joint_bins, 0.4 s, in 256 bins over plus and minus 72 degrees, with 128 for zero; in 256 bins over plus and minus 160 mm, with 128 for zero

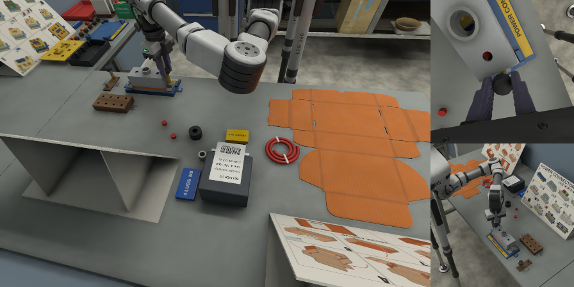R joints 1 94 76 129 78 98 157, 389 -329 89, 0 0 -100, -95 31 0, 24. Torso joints 562. Base. Camera 996 -6 524, -57 -16 -81, -18 98 -7

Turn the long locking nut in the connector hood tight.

128 127 128 128 128 129 137 81 128 128 128 128
